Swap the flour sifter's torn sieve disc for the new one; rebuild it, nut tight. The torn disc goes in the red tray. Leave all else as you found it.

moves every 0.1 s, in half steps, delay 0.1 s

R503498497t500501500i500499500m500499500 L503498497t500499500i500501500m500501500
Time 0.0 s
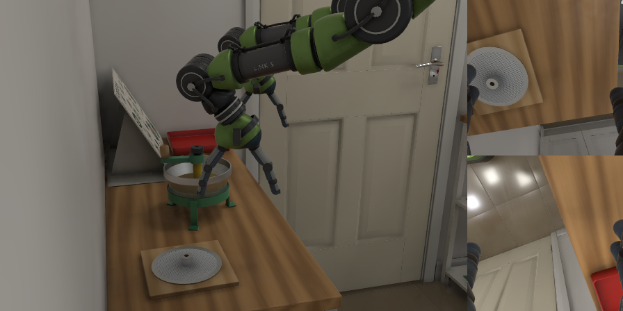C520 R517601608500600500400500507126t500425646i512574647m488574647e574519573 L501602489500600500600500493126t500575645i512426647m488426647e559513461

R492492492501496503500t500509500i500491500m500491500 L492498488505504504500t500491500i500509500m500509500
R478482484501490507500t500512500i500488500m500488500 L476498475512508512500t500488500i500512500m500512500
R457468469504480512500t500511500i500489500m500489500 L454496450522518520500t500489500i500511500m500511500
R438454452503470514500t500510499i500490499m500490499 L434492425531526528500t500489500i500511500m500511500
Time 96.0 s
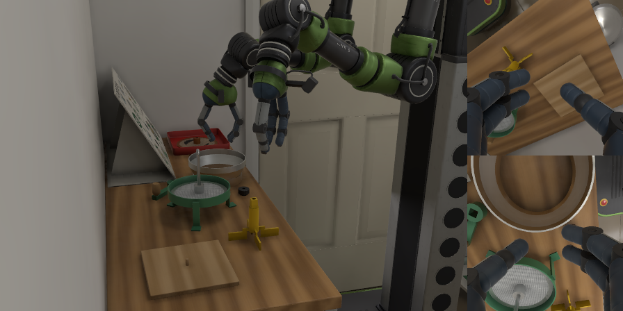C520 R491602576501600500599499512032t500475645i512524646m488524647e573554635 L517575477500600502460502408030t500524646i512477647m488477647e593554530

R538490364498460499500 L583528385496472498500
R539492365497456501500 L583528385496472498500
R539494365499454502500 L582528387498472499500
R539496365499452502500t500499500m500501500 L582526387498472499500
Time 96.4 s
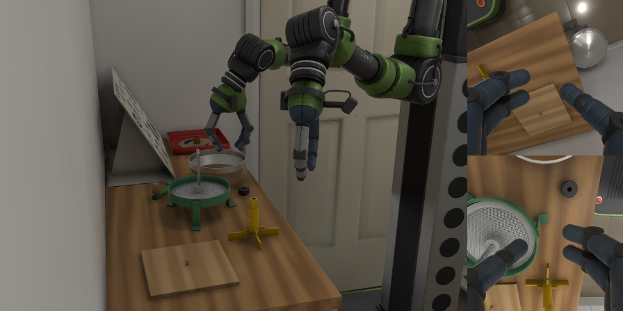C520 R497601552501600500593499536034t500474645i512525647m488525647e568552626 L530580457500600501476501403030t500524646i512477647m488477647e596554528

R539498365499448502500 L582526387498472499500
R539502367497450501500 L581526389496472498500
R539508367497460501500 L578526392496472500500
R536516372497470501500 L567522407496476500500
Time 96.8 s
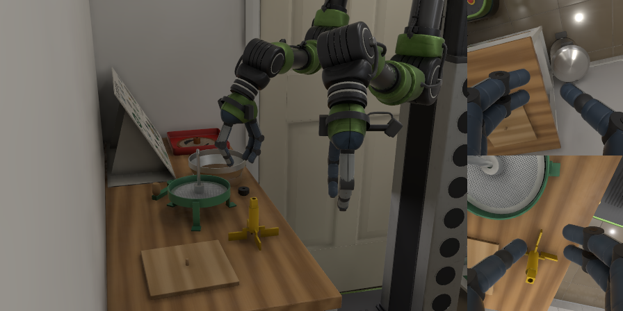C520 R503601529500600501579499561035t500473645i512525647m488526647e564548614 L544585438500600501492501400030t500524646i512477647m488477647e595554522

R534528378497478501500 L552516428498480499500
R528538403497482501500i500501500 L535508454498488499500
R518542436497486501500
R511536470497490501500 L509500495
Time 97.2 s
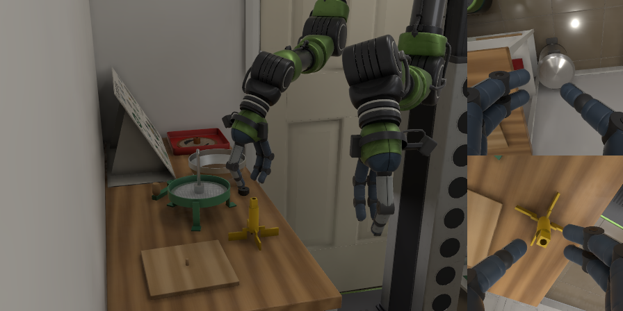C520 R507606508500600500570500571035t500473645i512526647m488526647e560540599 L552588425500600501503501400030t500524646i512477647m488477647e594552516

hold
R502508501
hold
R501500503500500500500
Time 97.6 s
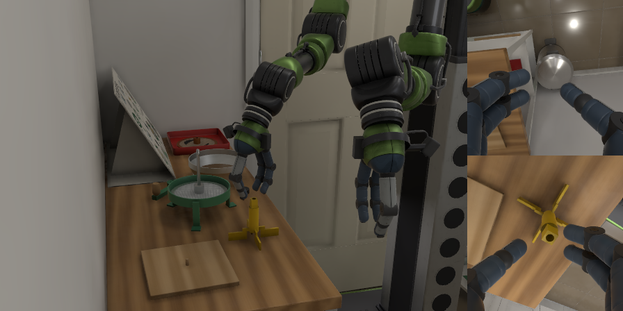C520 R508610506499600499568501573036t500473645i512526647m488526647e559537595 L552588425500600500504500400030t500524646i512477647m488477647e594552516

R502498501
hold
hold
hold
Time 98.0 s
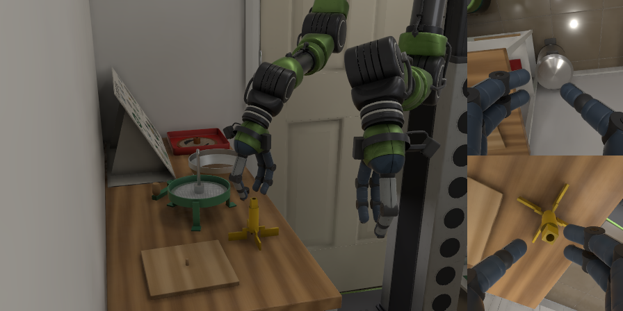C520 R508610506500600500568501574036t500473645i512526647m488526647e559537595 L552589425500600500504500400030t500524646i512477647m488477647e594552515

R502498505 L500496504
R501498507 L500496506
hold
hold
hold
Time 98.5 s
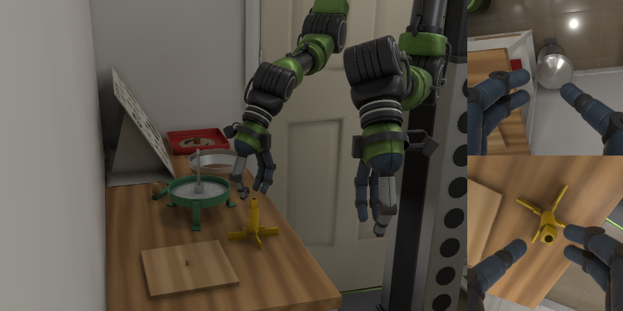C520 R508610506500600500568501573036t500473645i512526647m488526647e559538595 L552588425500600500503500400030t500524646i512477647m488477647e594552516

R503510503
R505522504500498500500m500499500
R507532505t500504499i500497499m500496499
R505534504t500503500i500497500m500496500
R505536504m500497500
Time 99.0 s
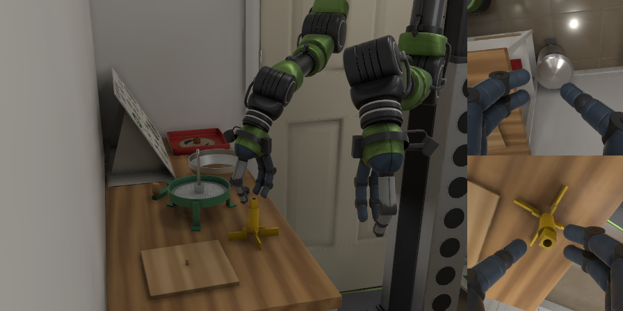C520 R509613506500600500567500574035t500474645i512526646m488525647e559537595 L552588425500600500503500400030t500524646i512477647m488477647e594552516

R503534503t500506498i500495499m500494498
R503530503t500504500i500496500m500495500
R501526503500500500500i500496500m500495500
R501516503t500502502i500497501
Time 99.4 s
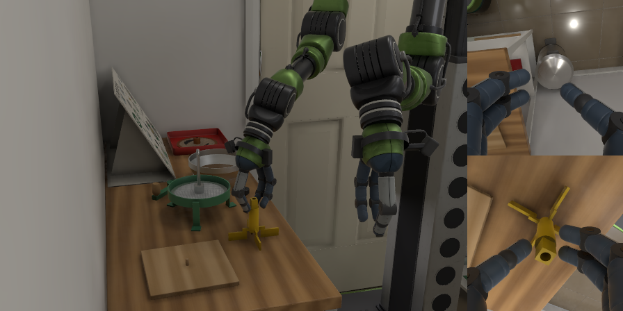C520 R509619507500600500567500574024t500479644i512521646m488519646e558536593 L552588425500600500503500400030t500524646i512477647m488477647e594552516

R501508503t500503501i500496500m500496500
R501500503500498500500t500504500i500496500m500495500
Rt500505500i500495500
Rt500501500i500496500m500501500
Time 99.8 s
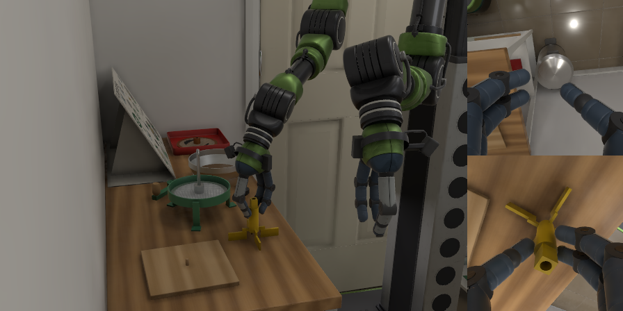C520 R509622507500600500567500574017t500482646i512517646m488516647e558535592 L552588425500600500503500400030t500524646i512477647m488477647e594552516

Ri500495500m500501500
Ri500495500
Ri500495500
Rt500506498i500498499m500496499
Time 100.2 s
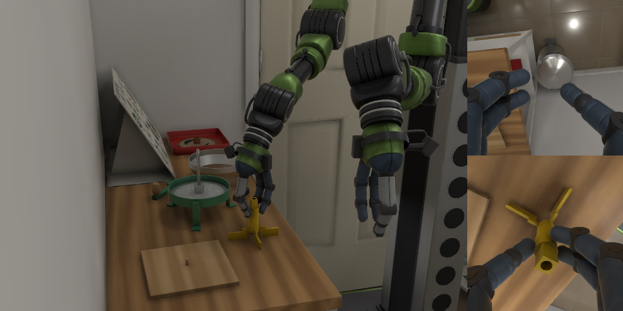C520 R509622507500600500566500575015t500482646i512513647m488516647e557535592 L552588425500600500503500400030t500524646i512477647m488477647e594552516

Rt500510497i500496498m500493498
R501490503500502500500t500511496i500495497m500492497
R501476503498504499500t500511496i500493497m500491497
R500452504498516499500i500492497
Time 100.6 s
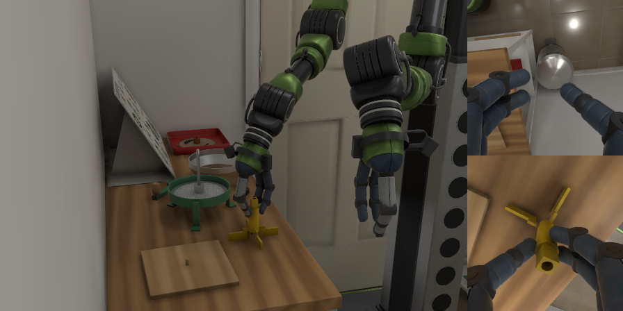C520 R509622507500600500567500575012t500485645i512512647m488515647e557535592 L552588425500600500503500400030t500524646i512477647m488477647e594552516

R497424507500532500500
R490398513500546500500
R482382523500556500500t500510496i500492497m500490496
R473380532500564500500t500512495i500491496m500489496
